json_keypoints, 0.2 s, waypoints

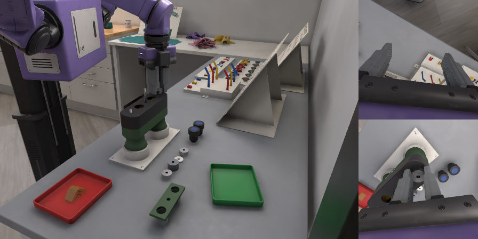R 418 -209 1007, 0 0 -100, 79 62 0, 24. L 345 98 1114, 0 0 -100, 0 100 0, 94. Base. Camera 546 -909 1269, -8 89 -46, 99 10 2
{"right": {"points": [417.6, -209.0, 1126.6, 400.6, -222.7, 1006.6, 434.9, -195.9, 1006.5]}, "left": {"points": [344.7, 98.3, 1233.7, 344.6, 155.3, 1113.7, 344.6, 41.3, 1113.7]}, "base": [0.0, 0.0, 0.000]}

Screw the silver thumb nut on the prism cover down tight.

{"right": {"points": [417.4, -208.4, 1126.6, 393.5, -220.6, 1006.7, 441.4, -196.7, 1006.6]}, "left": {"points": [345.0, 98.2, 1233.4, 345.0, 155.2, 1113.4, 345.0, 41.2, 1113.5]}, "base": [0.8, 0.1, 0.001]}
